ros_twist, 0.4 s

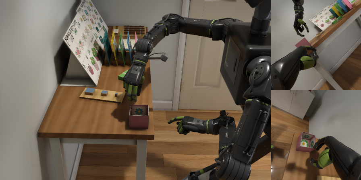R 476 -36 897, 1 2 -100, 42 91 2, 37, tips 15 21 124, 23 72 125, 6 73 125, -10 40 66, -21 39 60. L 280 36 754, 49 -20 -85, -79 32 -53, 0, tips 33 -78 95, 29 -110 121, 5 -40 64, -10 -38 58, -22 -37 55. Base. Camera 483 1108 1626, 0 -85 -52, -100 -1 2

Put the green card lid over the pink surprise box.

right_twist: {linear: {x: -0.001, y: -0.052, z: 0.006}, angular: {x: 0.11, y: -0.02, z: -0.64}}
right_gripper: {position: 0.037}
right_thumb: {thumb_x: 0.000, thumb_y: 0.000, thumb_z: 0.000}
right_index: {index_x: 0.000, index_y: 0.000, index_z: 0.000}
right_middle: {middle_x: 0.000, middle_y: 0.000, middle_z: 0.000}
right_ring: {ring_x: 0.000, ring_y: 0.000, ring_z: 0.000}
right_little: {little_x: 0.000, little_y: 0.000, little_z: 0.000}
left_twist: {linear: {x: 0.000, y: 0.000, z: 0.000}, angular: {x: 0.00, y: 0.00, z: 0.00}}
left_gripper: {position: 0.000}
left_thumb: {thumb_x: 0.000, thumb_y: 0.000, thumb_z: 0.000}
left_index: {index_x: 0.000, index_y: 0.000, index_z: 0.000}
left_middle: {middle_x: 0.000, middle_y: 0.000, middle_z: 0.000}
left_ring: {ring_x: 0.000, ring_y: 0.000, ring_z: 0.000}
left_little: {little_x: 0.000, little_y: 0.000, little_z: 0.000}
cmd_vel: {linear: {x: 0.000, y: 0.000}, angular: {z: 0.000}}
